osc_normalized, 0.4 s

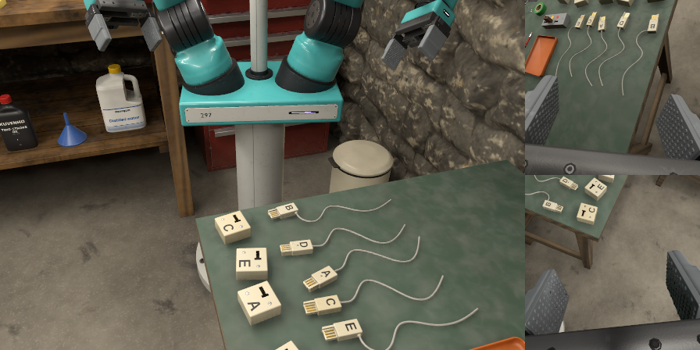R 484 -262 317, 69 36 -63, 63 -73 28, 94. L 484 272 276, 64 -53 -55, -76 -38 -53, 94. Camera 1315 -56 626, -79 4 -61, 5 100 0

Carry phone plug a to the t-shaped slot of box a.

[0.049, 0.065, -0.031, -0.026, 0.030, 0.055, -0.75, 0.000, 0.000, 0.000, 0.000, 0.000, 0.000, -1.00]
